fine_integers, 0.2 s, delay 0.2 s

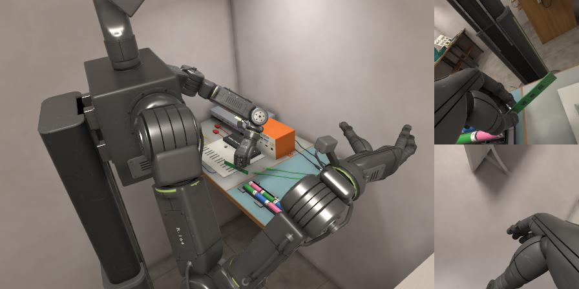R 395 -366 502, 61 78 13, 79 -60 -9, 81, tips 13 -10 103, 18 89 104, 3 90 105, -11 90 102, -24 88 86. L 384 215 63, -12 -1 -99, 84 53 -10, 3, tips 12 -30 104, 20 -46 105, 5 -46 105, -9 -36 47, -18 -35 43. Base. Camera -9 -726 805, 27 81 -52, 92 -38 -12
39459,-36578,50178,-15561,-6770,-17021,8060,1253,-1035,10329,1775,8898,10427,330,8962,10528,-1055,8989,10218,-2363,8785,8576,38406,21522,6304,-14730,-26616,929,350,1248,-3030,10388,2010,-4631,10511,485,-4649,10546,-872,-3592,4702,-1843,-3475,4264,0,0,0

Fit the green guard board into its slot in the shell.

39460,-36535,50196,-15553,-6782,-17027,8060,1252,-1034,10329,1776,8898,10428,330,8961,10529,-1056,8989,10218,-2363,8785,8576,38400,21547,6298,-14718,-26621,929,0,1389,-4002,10038,1891,-4082,10312,458,-4124,10314,-883,-3615,4694,-1802,-3476,4304,2,4,-1035
